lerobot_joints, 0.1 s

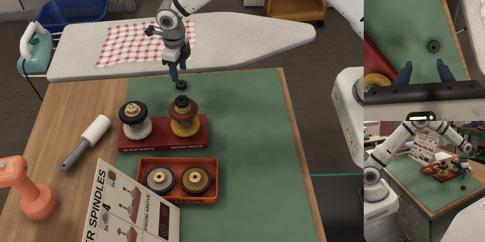R joints 13 44 84 0 52 8, 662 -144 111, 0 0 -100, -37 -93 0, 54. Torso joints 600. Base. Camera 542 739 903, 10 -64 -76, -99 -3 -10
{"j1.pos": 13.5, "j2.pos": 43.8, "j3.pos": 84.1, "j4.pos": 0.0, "j5.pos": 52.1, "j6.pos": 8.1, "grip.pos": 49, "t1.pos": 599.6, "forward.pos": 0.0, "left.pos": 0.0, "turn_left.pos": 0.0}

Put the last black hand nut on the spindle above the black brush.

{"j1.pos": 15.8, "j2.pos": 47.0, "j3.pos": 82.4, "j4.pos": 0.0, "j5.pos": 50.5, "j6.pos": -14.6, "grip.pos": 49, "t1.pos": 599.6, "forward.pos": 0.0, "left.pos": 0.0, "turn_left.pos": 0.0}
